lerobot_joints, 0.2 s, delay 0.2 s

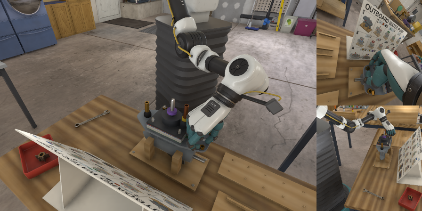R joints 38 4 56 -34 -92 85, 554 -370 174, 0 0 -100, 1 -100 0, 10, tips 17 29 107, 17 65 108, 7 43 74, -10 40 66, -21 39 59. Torso joints 450. Base. Camera 781 -631 562, -70 38 -61, 47 88 1
{"j1.pos": 38.2, "j2.pos": 3.5, "j3.pos": 56.1, "j4.pos": -34.5, "j5.pos": -91.9, "j6.pos": 85.2, "grip.pos": 11, "thumb_x.pos": 17.1, "thumb_y.pos": 29.0, "thumb_z.pos": 106.7, "index_x.pos": 17.4, "index_y.pos": 65.3, "index_z.pos": 108.1, "middle_x.pos": 6.6, "middle_y.pos": 43.3, "middle_z.pos": 74.0, "ring_x.pos": -10.0, "ring_y.pos": 39.8, "ring_z.pos": 66.0, "little_x.pos": -21.1, "little_y.pos": 39.5, "little_z.pos": 59.3, "t1.pos": 449.6, "forward.pos": 0.0, "left.pos": 0.0, "turn_left.pos": 0.0}

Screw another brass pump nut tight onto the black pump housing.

{"j1.pos": 38.5, "j2.pos": 3.6, "j3.pos": 53.7, "j4.pos": -34.5, "j5.pos": -90.6, "j6.pos": 86.9, "grip.pos": 6, "thumb_x.pos": 18.1, "thumb_y.pos": 34.0, "thumb_z.pos": 106.7, "index_x.pos": 18.4, "index_y.pos": 60.3, "index_z.pos": 108.1, "middle_x.pos": 6.6, "middle_y.pos": 43.3, "middle_z.pos": 73.3, "ring_x.pos": -10.1, "ring_y.pos": 39.8, "ring_z.pos": 66.1, "little_x.pos": -20.7, "little_y.pos": 39.5, "little_z.pos": 59.4, "t1.pos": 449.6, "forward.pos": 0.1, "left.pos": 0.0, "turn_left.pos": 0.0}
